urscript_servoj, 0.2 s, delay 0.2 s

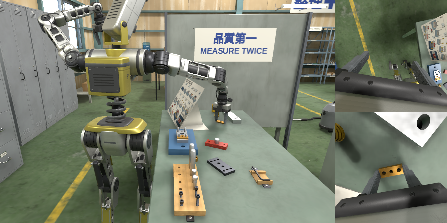R joints 51 69 -75 61 -92 64 23, 405 -555 19, 0 -1 -100, -53 -85 0, 58. L joints 153 47 -113 99 -54 94 32, 395 210 520, 28 -9 -96, -30 -96 0, 110. Torso joints 472. Base. Camera -985 -413 509, 94 15 -30, 16 -99 0
servoj([0.8978, 1.2034, -1.3170, 1.0711, -1.6006, 1.1242, 0.3999]) # right
rq_move(121) # right
servoj([2.6700, 0.8188, -1.9807, 1.7270, -0.9505, 1.6399, 0.5509]) # left
rq_move(0) # left
set_torso([0.472])
set_base([0.000, 0.000, 0.0000])

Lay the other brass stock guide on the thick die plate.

servoj([0.9394, 1.2559, -1.2996, 1.1467, -1.6125, 1.1877, 0.4284]) # right
rq_move(145) # right
